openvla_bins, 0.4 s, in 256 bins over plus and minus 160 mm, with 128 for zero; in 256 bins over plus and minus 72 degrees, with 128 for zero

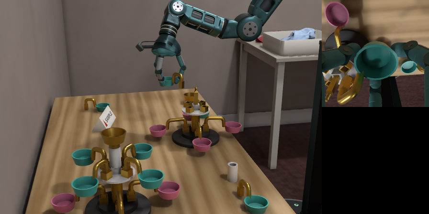R 20 -94 1473, 1 94 33, 45 -30 84, 48, tips 0 -32 152, 28 16 151, -28 16 152. Base. Camera 598, -2 -94 -34

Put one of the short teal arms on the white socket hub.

128 127 129 128 128 128 57 128 128 128 128 128 128 128 128 128 114 128 132
